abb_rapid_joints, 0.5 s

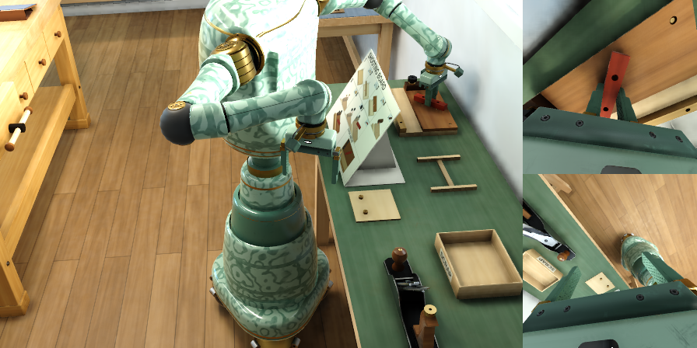R joints 111 86 -99 128 -124 117 -96, 329 -380 298, -1 0 -100, -99 -15 1, 110. L joints 63 71 -88 81 103 -72 15, 412 508 53, 0 0 -100, -28 -96 0, 23. Torso joints 389. Base. Camera 796 -1442 1157, -40 70 -59, 88 46 -4
T_ROB_R: MoveAbsJ [111.1,86.0,-99.2,128.1,-123.7,117.3,-96.0], vmax, fine, tool0;
T_ROB_R: g_MoveTo 110.0;
T_ROB_L: MoveAbsJ [63.0,71.2,-87.7,81.1,103.4,-71.7,15.0], vmax, fine, tool0;
T_ROB_L: g_MoveTo 23.2;
Set_torso [389.4];
Set_base [0.0,0.0,0.0];

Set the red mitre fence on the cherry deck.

T_ROB_L: MoveAbsJ [62.2,70.4,-87.8,79.9,103.0,-70.6,14.4], vmax, fine, tool0;
T_ROB_L: g_MoveTo 0.0;
Set_base [0.0,-0.1,0.0];
